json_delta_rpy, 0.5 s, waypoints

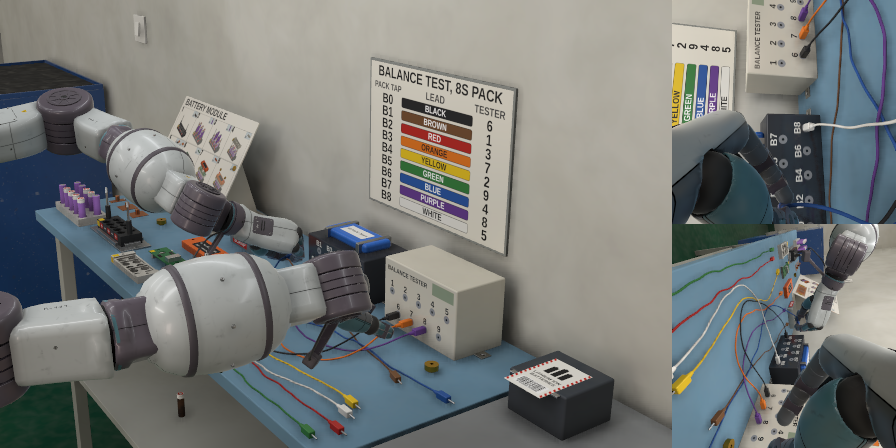R 757 -660 150, 78 4 -62, 2 100 8, 5, tips 21 40 153, 24 77 155, 9 54 93. L 870 -206 99, 58 53 -62, -72 69 -9, 0, tips 20 -46 153, 25 -72 155, 9 -55 79. Base. Camera -26 -1702 763, 53 78 -32, 83 -56 0

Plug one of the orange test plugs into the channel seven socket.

{"right": {"position": {"x": -0.1, "y": 0.0, "z": 0.2}, "thumb": {"thumb_x": 0.1, "thumb_y": -0.3, "thumb_z": 0.3}, "index": {"index_x": -0.6, "index_y": -0.5, "index_z": -0.7}, "middle": {"middle_x": 0.0, "middle_y": -0.2, "middle_z": -0.3}}, "left": {"position": {"x": -12.6, "y": 46.3, "z": -10.3}, "rotation": {"roll": 0.6, "pitch": 0.1, "yaw": 34.0}, "thumb": {"thumb_x": 3.1, "thumb_y": -20.5, "thumb_z": -7.1}, "index": {"index_x": 2.5, "index_y": 19.1, "index_z": -7.3}, "middle": {"middle_x": -0.1, "middle_y": 0.8, "middle_z": 0.4}}}
